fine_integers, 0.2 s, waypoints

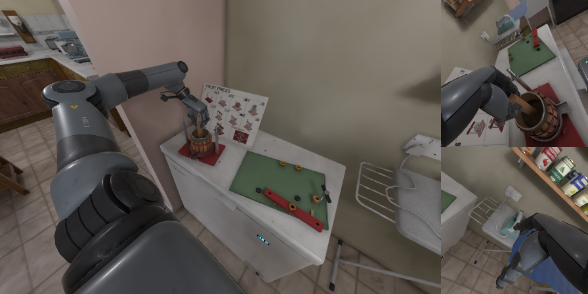R 467 -413 364, 0 0 -100, 100 0 0, 96, tips 17 -13 122, 29 106 123, 6 107 125, -18 107 121. L 487 529 187, 0 -2 -100, -47 88 -2, 14, tips 16 -32 123, 25 -63 125, 6 -63 124, -13 -56 121. Base. Head 42 43. Camera 112 56 594, 54 48 -69, 67 -75 0
46693,-41299,36446,-22215,-22209,8,9600,1683,-1270,12193,2906,10595,12350,560,10699,12461,-1797,10678,12108,48655,52916,18701,7592,-30463,320,1430,1641,-3217,12300,2496,-6314,12486,560,-6281,12449,-1341,-5639,12086,0,0,0,7280,7560

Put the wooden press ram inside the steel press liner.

46730,-41287,36441,-22215,-22210,0,9600,1682,-1266,12195,2905,10593,12351,560,10697,12462,-1797,10676,12109,48629,52988,15170,7474,-30500,206,18,2340,-6749,10677,2296,-3963,11531,560,-4903,11780,-1380,-5718,12089,0,0,0,7270,7560
